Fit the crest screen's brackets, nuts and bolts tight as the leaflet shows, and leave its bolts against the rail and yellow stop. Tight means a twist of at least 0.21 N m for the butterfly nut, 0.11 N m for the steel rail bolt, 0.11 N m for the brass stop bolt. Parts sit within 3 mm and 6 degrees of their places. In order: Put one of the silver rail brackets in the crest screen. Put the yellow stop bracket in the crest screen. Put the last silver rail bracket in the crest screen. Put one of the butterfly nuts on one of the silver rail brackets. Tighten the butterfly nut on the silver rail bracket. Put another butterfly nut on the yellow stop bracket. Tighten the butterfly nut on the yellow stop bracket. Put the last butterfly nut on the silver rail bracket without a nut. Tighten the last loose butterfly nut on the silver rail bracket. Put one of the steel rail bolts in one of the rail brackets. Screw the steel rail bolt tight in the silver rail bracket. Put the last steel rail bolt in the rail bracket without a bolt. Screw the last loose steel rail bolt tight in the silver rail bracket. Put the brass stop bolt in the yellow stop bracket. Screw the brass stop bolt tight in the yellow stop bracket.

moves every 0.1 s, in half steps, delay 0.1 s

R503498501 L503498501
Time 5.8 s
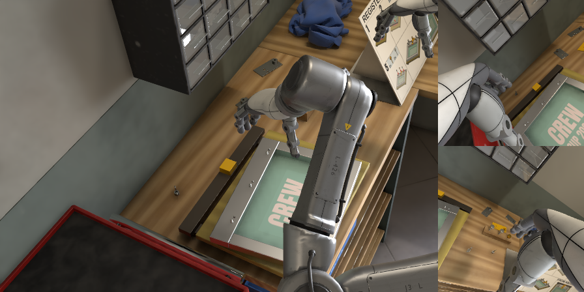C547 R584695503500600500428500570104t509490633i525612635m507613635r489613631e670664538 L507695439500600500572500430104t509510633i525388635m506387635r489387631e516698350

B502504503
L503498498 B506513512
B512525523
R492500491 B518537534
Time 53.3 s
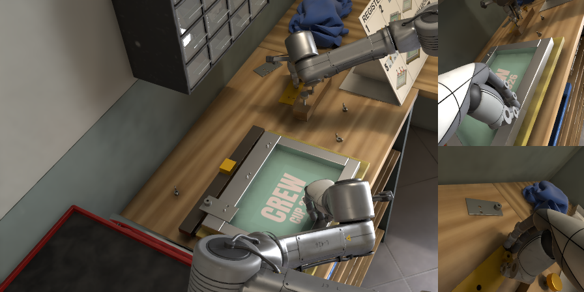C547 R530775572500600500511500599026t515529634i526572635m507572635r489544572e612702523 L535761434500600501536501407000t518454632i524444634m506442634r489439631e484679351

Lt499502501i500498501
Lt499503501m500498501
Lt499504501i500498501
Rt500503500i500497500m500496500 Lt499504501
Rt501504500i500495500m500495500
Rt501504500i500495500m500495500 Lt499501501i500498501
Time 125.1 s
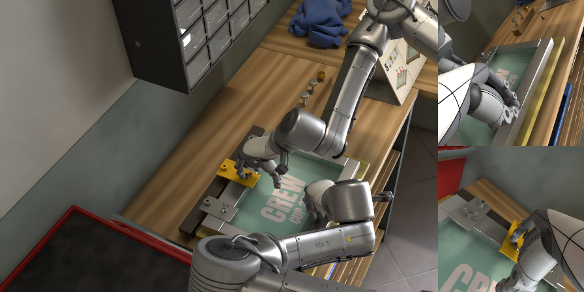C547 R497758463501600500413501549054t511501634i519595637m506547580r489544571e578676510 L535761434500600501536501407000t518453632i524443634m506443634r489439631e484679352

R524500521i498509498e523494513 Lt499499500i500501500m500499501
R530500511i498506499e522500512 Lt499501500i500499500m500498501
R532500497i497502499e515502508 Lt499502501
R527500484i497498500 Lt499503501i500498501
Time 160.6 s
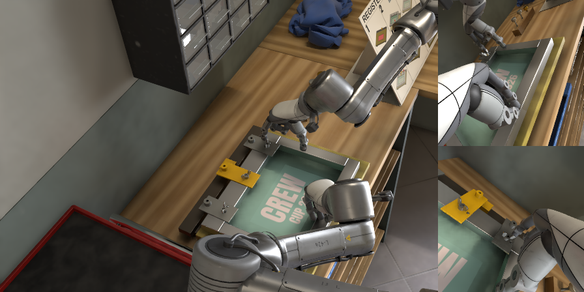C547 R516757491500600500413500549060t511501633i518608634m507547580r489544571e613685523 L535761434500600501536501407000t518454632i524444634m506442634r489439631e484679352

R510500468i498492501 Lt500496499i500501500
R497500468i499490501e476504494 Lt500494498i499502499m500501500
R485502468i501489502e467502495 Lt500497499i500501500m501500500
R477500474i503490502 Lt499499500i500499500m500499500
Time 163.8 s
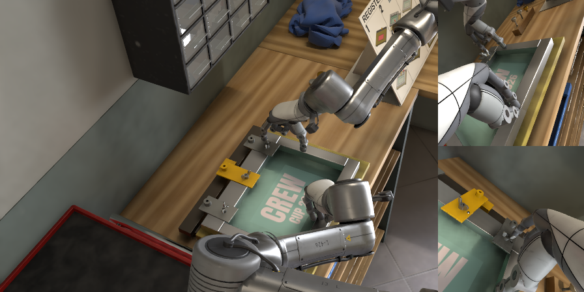C547 R516758491500600500413500549060t511501633i518608634m507547580r489544571e613685523 L535761434500600501536501407000t518454633i524443634m506442634r489439631e484679352

Ri498492502e499494499 Lt499502501i500498501m500498501
R499494499i499490502 Lt499502501
R495488503i500490502 Lt499501501
R497476503i501491502 Lt499499500i500499500
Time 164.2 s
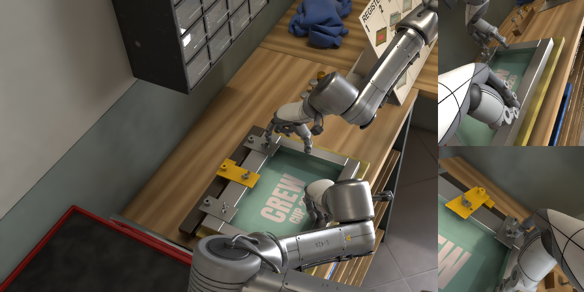C547 R517757490500600500413500550059t511501633i514605634m507547580r489544571e613684523 L535761434500600501536501407000t518455633i524444634m506442634r489439631e484679352

R499466499i501493502 Lt499500500
R500474497 Lt499502501i501498501
Ri501502499
Lt499500500i500500501
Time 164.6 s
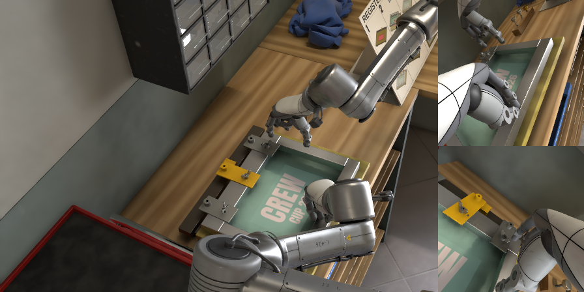C547 R517752490500600500413500550055t511501633i515597636m507547580r489544571e614682523 L535761434500600501536501407000t518454633i524443634m506441634r489439631e484679352

Ri501504499 Lt499501500i500499500
R499500499500498500500t500504500i500499500 Lt499502501i500498501
R497500500500492500500t501507499i500495500 Lt499503501
R493500502500482500500t502510496i500491497 Lt499500501i500499501
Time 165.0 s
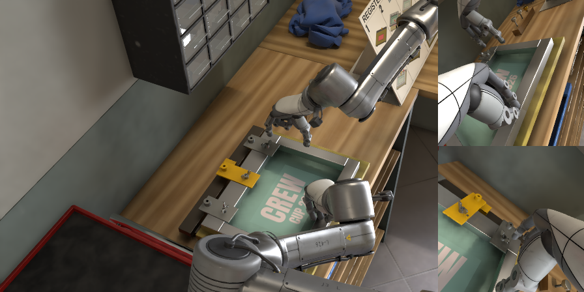C547 R517752490500600500413500549054t511503633i516600635m507547580r489544571e614681523 L535761434500600501536501407000t518455633i524444634m506441634r489439631e484679352

R489500503500466500500t502510493i500490494 Lt499500500
R483498504500452500500t503510491i500490491 Lt499501500i500498500
R481498507500446500500t502510492i500490491e510482501 Lt499502501i500498501
R481498507499442501500t502510495i501490494e500474497 Lt499503501i501497501
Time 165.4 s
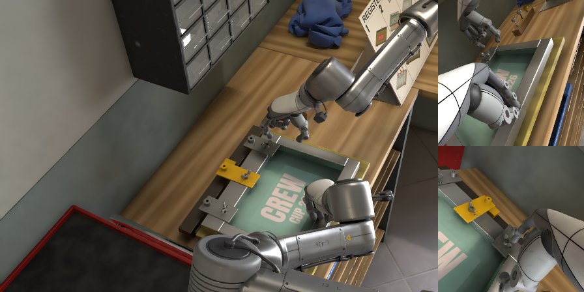C547 R514753491501600500403501523034t514516625i516586628m507547580r489544571e617679523 L535761434500600501536501407000t518455633i524443634m506441634r489439631e484679352

R479498505499440501500t499499502i500500501 Lt499500500i500499500
R479498505500440500500t499501501i500497499m500500498r500500498 Lt499499500
R478498507500440500500t499495501i500497499m500500501r500500501 Lt499500500
R479498508500440500500t500501498i500498498r500500501 Lt500497499i500501500m500501500
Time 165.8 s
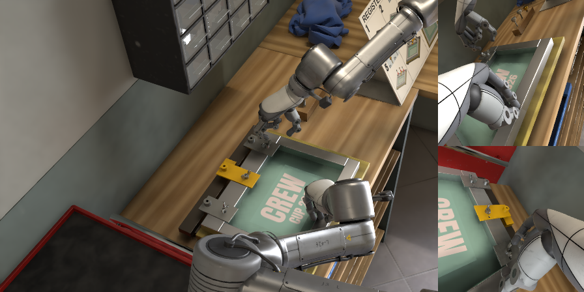C547 R510753493501600500402501478028t514520624i517580625m507547579r489544570e613672522 L535761434500600501536501407000t518454632i524443634m506441634r489439631e484679352

R479498508500442500500t500502498i500498500 Lt500493498i500503500m500502500
R479498505500442500500t501504498 Lt500492497i499504499
R479498503500440500500 Lt500492498
R482500502499444499500t500503500 Lt500495498i500502499
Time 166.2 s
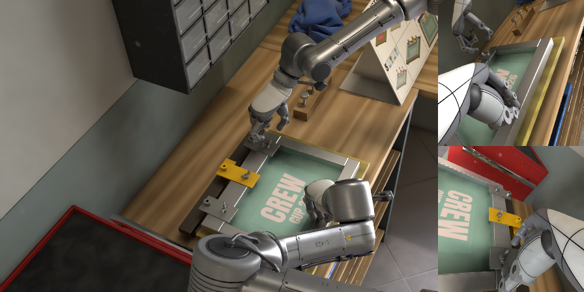C547 R505753495500600501421500439024t515522622i517577624m507547581r489544572e605674520 L535761434500600501536501407000t518454632i524443634m506443634r489439631e484679352

R486502501499454499500i500497499m500500499r500500499 Lt500498499i500501500m500499500
R490506502499468499500t500504499i501494498m500500497r500500497 Lt499500500i500500501m500498500
R494512500501482499500t500501500i500501500m499500500r500499500 Lt499501501i500499501m500498501
R499514499r500500501 Lt500497499i500501500
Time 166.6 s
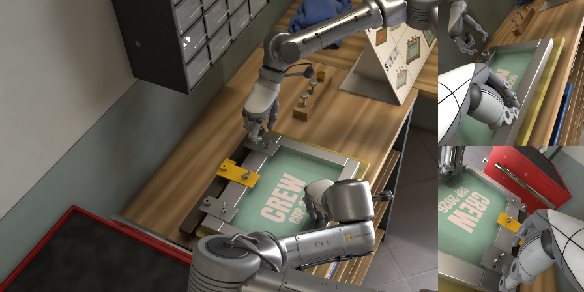C547 R502753496500600499442499418019t515525622i518573623m507547579r489544570e598681519 L535761434500600501536501407000t518455632i524444634m506442634r489439631e484679352

R500510497 Lt500497499
R501506499i500501500 Lt500498500i500499500
R501504499 Lt500499500
Lt500498499
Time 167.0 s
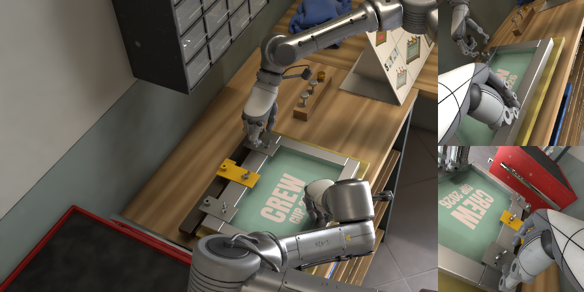C547 R502756496500600500444500417022t515524622i517577624m506547580r489544571e597682519 L535761434500600501536501407000t518454632i524443634m506442634r489439631e484679352

hold
Li500501500
R500498497500498500500 Lt500493498i500503499m500501500
R503502494500494500500 Lt501488496i499505498m500502499
R504508490500490500500 Lt501488496
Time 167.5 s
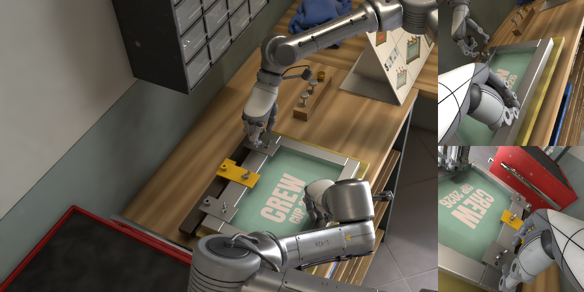C547 R502756496500600500444500417022t515524622i517577623m506547580r489544571e597682519 L535761434500600501536501407000t518454632i524444633m506443634r489439631e484679352

R504514490500490500500 Lt500489496
R503520494499492499500 Lt500491497i499505499
R501520496 Lt500493497i499504499
R500518497 Lt500493498m500500501
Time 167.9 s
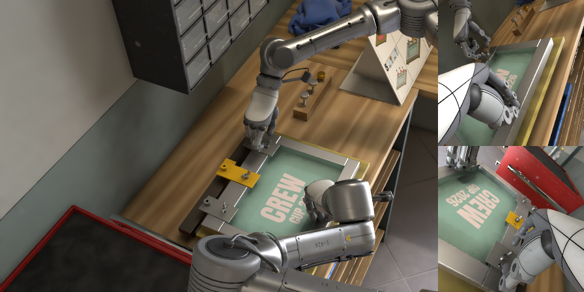C547 R503759494500600500450500414022t515524622i517577623m506547580r489544571e596684519 L535761434500600501536501407000t518453632i524443633m506444633r489439631e484679352

Lt500495498i500503499
Lt500495499i500502500m500499501
Lt500497499i500501500
Lt499498500m500498501
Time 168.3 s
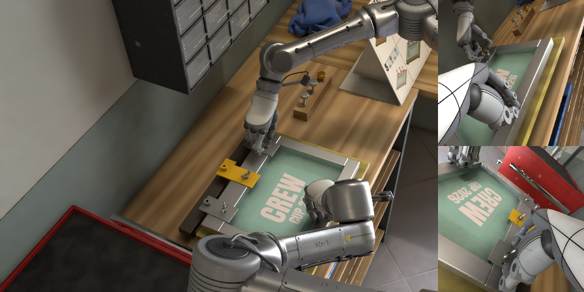C547 R503761494500600499450500413022t515524622i517577623m506547580r489544571e596686519 L535761434500600501536501407000t518453632i524444634m506444634r489439631e484679352

Rt500502500i500498500 Lt499501501i500499501m500497501
Rt501505500i501495500 Lt499502501i500498501
Lt499503501
Rt501505500i501495500 Lt499504501
Rt501505500i500495500 Li500497501
Ri500495500 Lt499502501i500498501
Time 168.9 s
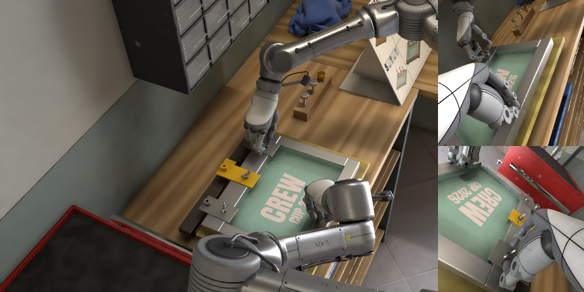C547 R503761494500600499450500413013t516530622i518572624m506547580r489544571e596686519 L535761434500600501536501407000t518454632i524444634m506442634r489439631e484679352

Rt501505500i500495500 Lt499499500i500500501m501499500
Rt501505500i501495500 Lt500496499i500502500m501500500
Ri501495500 Lt500496499
Rt500504500i500495500 Lt500497499i500501500
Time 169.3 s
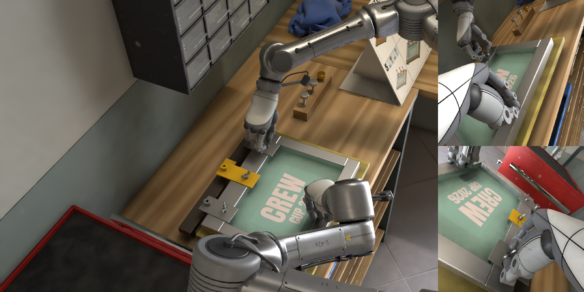C547 R503761494500600499450500413005t517536622i519566624m506547580r489544571e596686519 L535761434500600501536501407000t518454632i524444634m507442634r489439631e484679352

R500500500501506501500t500503499i500496498 Lt499499500i500499500m500499501
R500500500501530501500t501512496i502488494m501500497r500500497e517480505 Lt499500500
R501500501501558499500t502520491i504481488 Lt499501501i500498501
R503498503500570500500t502521490i504479487m500500496r500500497
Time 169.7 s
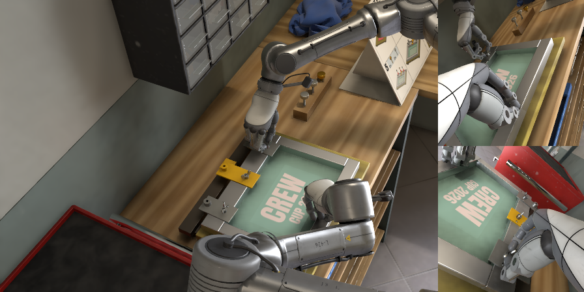C547 R503761494500600500437500422000t518539621i519563623m507547579r489544570e599681520 L535761434500600501536501407000t518453632i524443634m507442634r489439631e484679352

R503500503501572501500t502522491i504479488m500500497r500500497 Lt499499500i500500501
R503500500501568501500t502521491m500500497r500500497 Lt499500500
R504500498499562501500t502521491m500500497r500500497e524496506 Lt499502500i500499500
R503500497499564501500t502521490m500500497r500501497 Lt499502501i500498501m500499501
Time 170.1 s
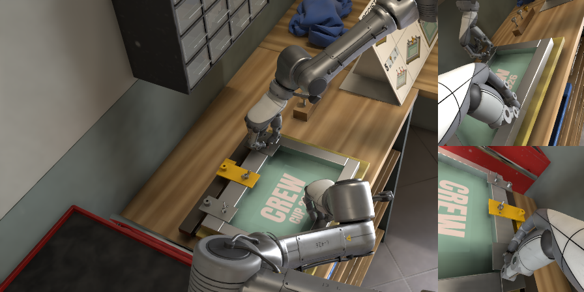C547 R504761495501600501407501463000t518540622i520563623m507547575r489544566e605674520 L535761434500600501536501407000t518454633i524444634m507442634r489439631e484679352

R504502498499568501500t502521489i504479487m500500497r500501497 Lt499503501m500498501
R503502497500572503500t502521489m500500497r500501497 Lt499501501i500498501
R503500497501574501500t502521489m500500497r500501497 Lt499500500i500499500
R503500497501574501500t502521489m500501497 Lt499502501i501498501
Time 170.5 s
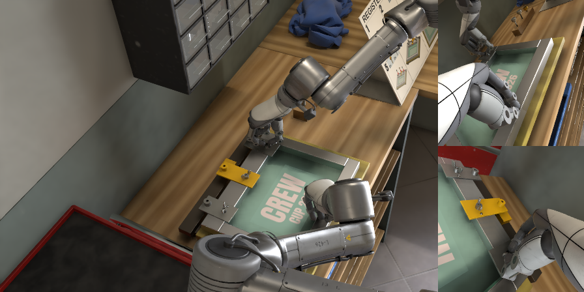C547 R504761494500600500401500513000t518540622i519563623m507547571r489545562e608684522 L535761434500600501536501407000t518454633i524444634m507442634r489439631e484679352

R503500497500572500500t502521489r500501498 Lt499503501i501498501
R503500497500572500500t502521489r500501499e456520490 Lt499502501
R501500496501574499500t502521489m500501499 Li500498501
R501500496501574499500t502521489
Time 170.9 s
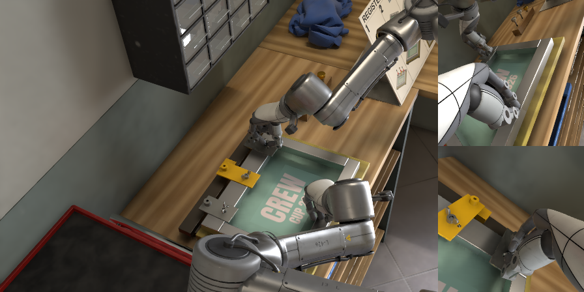C547 R504761494500600499421500561000t518540622i519562623m507548568r489546560e600689520 L535761434500600501536501407000t518454633i524444634m507442634r489439631e484679352

R501500496501574499500t502521489e433516475
R501500496501556499500t502521489 Lt499503501
R501500499501526499500t502521489
R501500499t502522489 Li500497501
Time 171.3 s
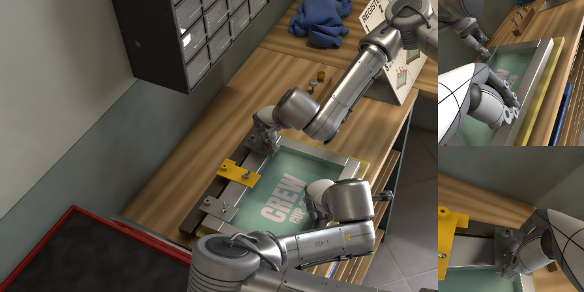C547 R504761494500600500455500589000t518540622i519562623m507549568r489546560e591691517 L535761434500600501536501407000t518454633i524444634m507442634r489439631e484679352

Rt502522489
Rt501522489 Lt499502501i500498501
R501500499500520500500t501522489 Lt499501501
R501500496500546500500t501522489 Lt499500500i500499500
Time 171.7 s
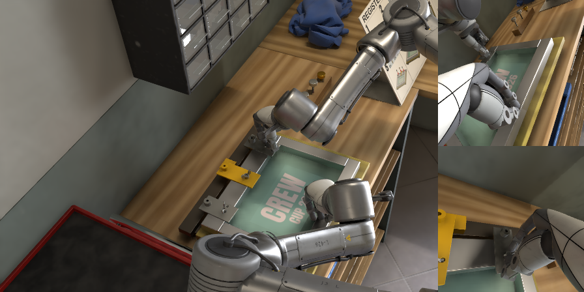C547 R504761494500600499459500591000t518540622i519562623m507549568r489546560e590692516 L535761434500600501536501407000t518454633i524443634m507442634r489439631e484679352

R501500496501562499500t501522489 Lt499501500
R500500494501566499500t501522489e446516470 Li500498501
R501500496501550499500t501522489 Lt499500501i500499501m500499501
R501500496501526499500t501522489 Lt500496499i500502500m500501500
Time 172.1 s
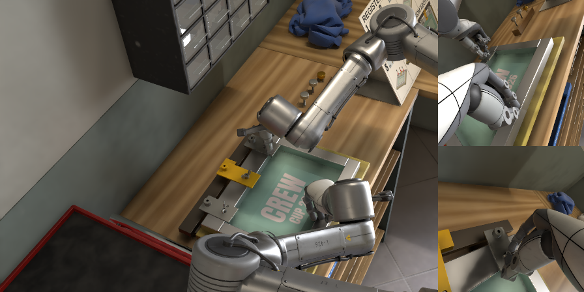C547 R504761494499600500496500600000t518539622i519562623m507549568r489546560e582694513 L535761434500600501536501407000t518454632i524443634m507442634r489439631e484679352

Rt502523489 Lt500491497i500504499
Rt502523489 Lt500494498i500503499
Rt502523489 Lt500498499i500501500m500499500
R500500497500518497500t502523489i504479488e482500490 Lt499500500i500499500
R501502496500542497500t502523489e459476477 Lt499502501i500498501m500498501
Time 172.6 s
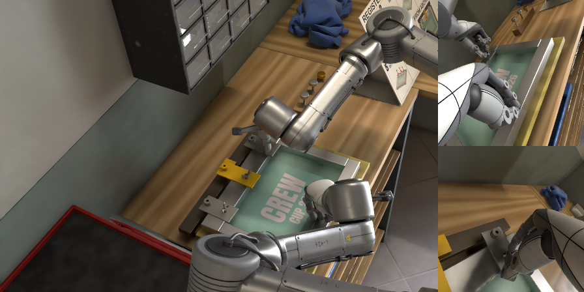C547 R504761494500600500502500600000t518539622i519562623m507549568r489546560e579694511 L535761434500600501536501407000t518454632i524444634m507442634r489439631e484679352

R500502494500556500500t502523489e447456469 Lt499500501i500499501
R500502494501560499500t501523489i503480488e446450465 Lt500496499i500501500m500500501e499514501
R498502496500562497500t502523489e444450458 Lt500495498i500502499m500501500
R497502495499562499500t502523488e448448456 Lt500498499i500501500m499500500
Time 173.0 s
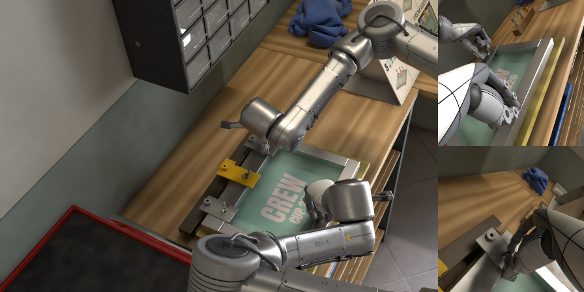C547 R504761494500600500539500592001t518538623i521562623m507549568r489546560e570684504 L535761434500600501536501407000t518454632i524444634m506442634r489439631e484679352

R498502496500548500500t502524488e461464465 Lt499500500i500499500m500499500
Rt502524488
R497502497501510499500t502524488 Lt499499500i500500501
Rt503525488i502478486 Lt500496499i500502500m500501500
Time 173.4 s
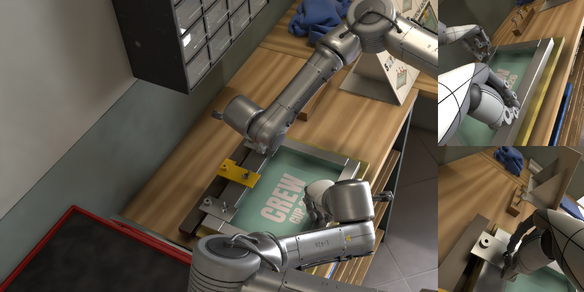C547 R504761493500600500560500580001t518538623i522562623m507549568r489546560e566678501 L535761434500600501536501407000t518454632i524443634m506442634r489439631e484679352

Rt503525488 Lt500492497i499504499
Rt502521490i501481488m500500501r500500501 Lt500492498
R497502497500504500500t500506496i499493495m500499506r500498505 Lt500494498i499502499
R497502497500500500500t498491499i497509499m500498509r500500507 Lt500496499i500501500m500499500
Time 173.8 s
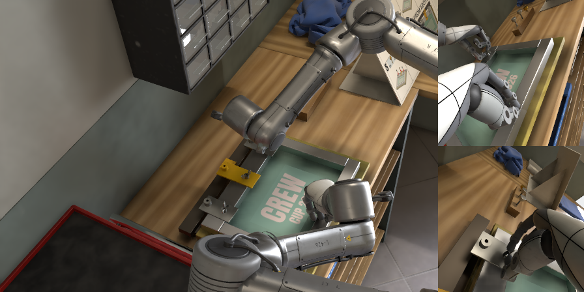C547 R504761493500600500560500580001t518538623i522562623m507549568r489546561e565678500 L535761434500600501536501407000t518454632i524443634m506443634r489439631e484679352

R497502497500498500500t498487500i496515501m500500507r500498509 Lt499499500m500499501
R500500497499496499500t497485500i496517501m500500507r500498507 Lt499500501i500500501m500498501
R501498499500492500500t498491501r500498504 Lt499501501i500499501
R501496499500490500500t500497500i499502500 Lt499502501
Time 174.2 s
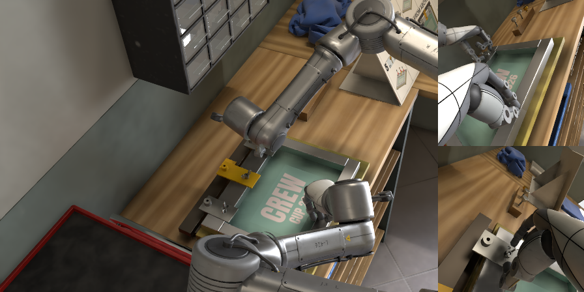C547 R504761493500600500556500583023t515524622i517578623m507547579r489543571e566678501 L535761434500600501536501407000t518453633i524443634m506442634r489439631e484679352

R501494499500490500500t500501500 Lt499503501i500498501
R500488500500492500500i500498500 Lt499504501m500498501
R500478500 Li500497501
R499474499500498500500 Lt499505501
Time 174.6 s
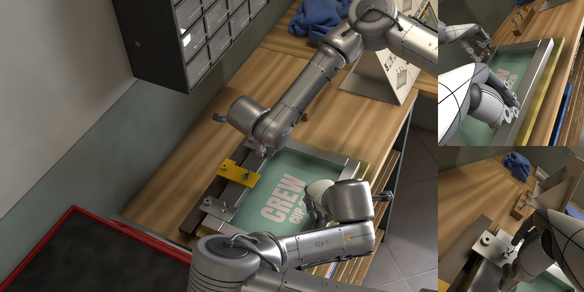C547 R504759493500600500551500586022t515524622i517577624m507547580r489543571e567677502 L535761434500600501536501407000t518454633i524444634m506442634r489439631e484679352

R500476500
R500484500
Lt499502501i501498501m500499501
Lt500498500i500499500
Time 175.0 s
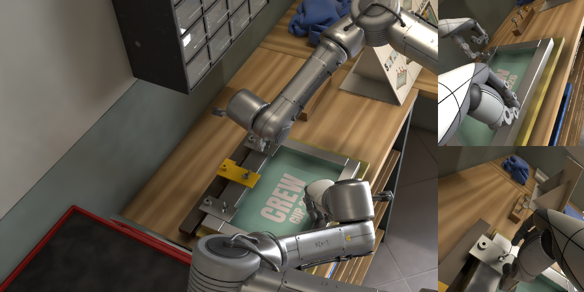C547 R504755493500600500550500586022t515525622i517577624m507547580r489543571e568675502 L535761434500600501536501407000t518455632i524444634m506442634r489439631e484679352

Lt500496499i500501500m501500500
R501500499 Lt500497499
Rt500499501i500501502m500500501 Lt500498499i500501500
Rt498493507i501510508m499501514 Lt500497499
Rt496481512i503523512m498512536
Rt495473510i507530509m499544550
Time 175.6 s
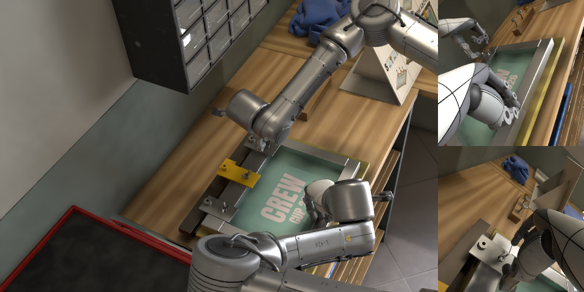C547 R504755493500600500550500586025t515523624i517580627m507547583r489543571e568675502 L535761434500600501536501407000t518454632i524444634m507442634r489439631e484679352

Rt495473504i507523503m501556539
Ri506511499m502551518
Ri503503499m501528503
Rm500512500
